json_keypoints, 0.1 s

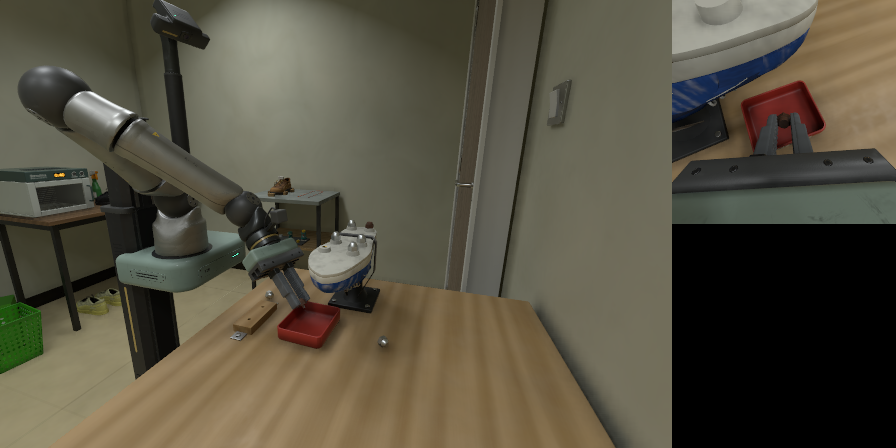R 515 -204 58, 66 -24 -71, -34 -94 0, 16. Base. Camera 742 -694 348, -29 92 -25, 95 30 1
{"arm": {"points": [435.3, -174.7, 142.9, 520.7, -186.8, 57.5, 508.5, -220.4, 57.6]}, "base": [0.0, 0.0, 0.000]}

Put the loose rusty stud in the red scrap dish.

{"arm": {"points": [446.3, -184.6, 128.8, 529.1, -204.2, 43.6, 522.2, -223.0, 43.6]}, "base": [0.0, -0.2, 0.000]}
